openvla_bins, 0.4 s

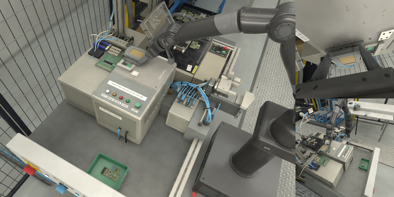R -14 -212 1102, -54 25 80, -47 70 -54, 74. Camera 1721, 6 -58 -81

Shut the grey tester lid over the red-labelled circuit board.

128 130 131 128 128 128 199
